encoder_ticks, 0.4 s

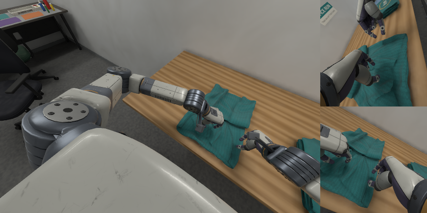R joints 54 53 -77 129 30 -68 84, 465 -116 92, -1 26 -97, 100 1 0, 13, tips 15 27 125, 15 66 125, 7 44 75, -10 40 66, -21 39 60. L joints 57 39 -81 114 45 -50 22, 475 20 61, 10 -4 -99, -54 84 -9, 21, tips 15 -22 124, 15 -72 125, 6 -43 74, -10 -40 66, -22 -39 60. Torso joints 708. Base. Head 39 54. Camera 107 46 609, 46 37 -81, 63 -78 0
2664,2649,1175,3511,2395,1272,3001,13,15,27,125,15,66,125,7,44,75,-10,40,66,-21,39,60,2698,2496,1128,3350,2556,1477,2293,21,15,-22,124,15,-72,125,6,-43,74,-10,-40,66,-22,-39,60,708,0,0,2048,2489,2665

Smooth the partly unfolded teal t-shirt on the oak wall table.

2664,2649,1175,3511,2395,1273,3001,14,15,26,124,15,67,125,6,44,74,-10,40,65,-21,40,60,2727,2502,1073,3323,2648,1574,2085,21,15,-22,124,15,-72,125,6,-43,74,-10,-40,66,-21,-40,59,708,0,0,2048,2489,2665
